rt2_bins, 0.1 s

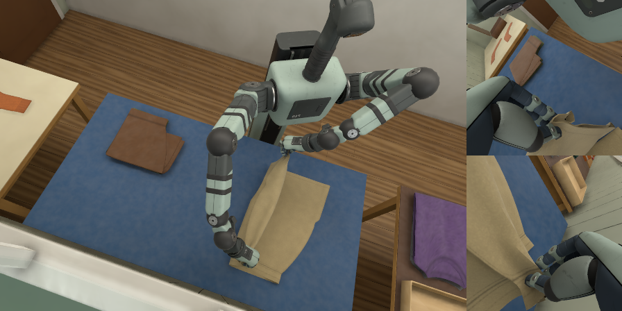R 609 -318 135, 13 -6 -99, 50 86 1, 0, tips 16 32 104, 18 46 105, 3 39 106, -10 38 103. L 252 -96 237, 0 0 -100, 50 86 -1, 0, tips 9 -27 104, 18 -38 104, 3 -40 106, -11 -40 103. Base. Camera 661 -458 1175, -40 14 -91, 18 98 7

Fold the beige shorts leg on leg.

0 129 130 126 125 129 128 255 128 128 128 128 128 128 128 128 128 128 128 128 130 132 123 125 129 128 255 128 128 128 128 128 128 128 128 128 128 128 128 128 128 128
